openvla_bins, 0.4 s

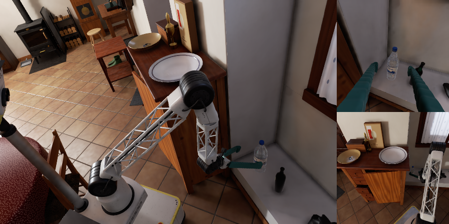R 540 303 1513, 78 3 62, 54 46 -70, 155. Camera 1800, -21 -74 -64

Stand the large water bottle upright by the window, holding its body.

done
